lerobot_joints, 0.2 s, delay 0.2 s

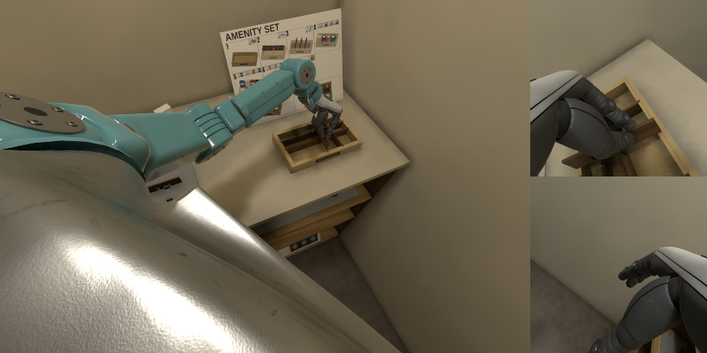R joints -44 -10 17 104 -5 -21 16, 139 -320 732, 0 0 -100, 88 -48 0, 96, tips 15 -12 123, 21 106 124, 4 106 125. L joints 43 21 -23 61 52 -67 -17, 577 217 935, -16 -18 -97, -89 45 7, 0, tips 15 -39 124, 25 -51 126, 6 -54 125. Torso joints 428. Base. Head 40 58. Camera 86 44 1470, 40 34 -85, 65 -76 0
{"right_j1.pos": -43.8, "right_j2.pos": -9.6, "right_j3.pos": 16.6, "right_j4.pos": 103.9, "right_j5.pos": -5.1, "right_j6.pos": -20.7, "right_j7.pos": 16.3, "right_grip.pos": 100, "right_thumb_x.pos": 15.0, "right_thumb_y.pos": -12.0, "right_thumb_z.pos": 123.1, "right_index_x.pos": 21.2, "right_index_y.pos": 105.6, "right_index_z.pos": 124.2, "right_middle_x.pos": 4.1, "right_middle_y.pos": 106.3, "right_middle_z.pos": 125.3, "left_j1.pos": 43.3, "left_j2.pos": 21.1, "left_j3.pos": -23.0, "left_j4.pos": 61.4, "left_j5.pos": 52.4, "left_j6.pos": -67.1, "left_j7.pos": -16.6, "left_grip.pos": 0, "left_thumb_x.pos": 14.6, "left_thumb_y.pos": -39.3, "left_thumb_z.pos": 124.0, "left_index_x.pos": 25.2, "left_index_y.pos": -51.4, "left_index_z.pos": 125.9, "left_middle_x.pos": 6.4, "left_middle_y.pos": -54.5, "left_middle_z.pos": 125.0, "t1.pos": 428.0, "forward.pos": 0.0, "left.pos": 0.0, "turn_left.pos": 0.0, "pan.pos": 40.2, "tilt.pos": 58.2}

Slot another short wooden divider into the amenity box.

{"right_j1.pos": -43.8, "right_j2.pos": -9.6, "right_j3.pos": 16.6, "right_j4.pos": 103.9, "right_j5.pos": -5.1, "right_j6.pos": -20.7, "right_j7.pos": 16.3, "right_grip.pos": 100, "right_thumb_x.pos": 15.0, "right_thumb_y.pos": -12.0, "right_thumb_z.pos": 123.1, "right_index_x.pos": 21.2, "right_index_y.pos": 105.6, "right_index_z.pos": 124.3, "right_middle_x.pos": 4.0, "right_middle_y.pos": 106.3, "right_middle_z.pos": 125.3, "left_j1.pos": 36.5, "left_j2.pos": 22.2, "left_j3.pos": -20.4, "left_j4.pos": 69.2, "left_j5.pos": 48.5, "left_j6.pos": -60.5, "left_j7.pos": -9.0, "left_grip.pos": 0, "left_thumb_x.pos": 17.1, "left_thumb_y.pos": -56.4, "left_thumb_z.pos": 117.4, "left_index_x.pos": 23.9, "left_index_y.pos": -47.6, "left_index_z.pos": 124.4, "left_middle_x.pos": 5.2, "left_middle_y.pos": -47.4, "left_middle_z.pos": 121.8, "t1.pos": 428.0, "forward.pos": 0.0, "left.pos": -0.1, "turn_left.pos": 0.0, "pan.pos": 40.1, "tilt.pos": 58.2}
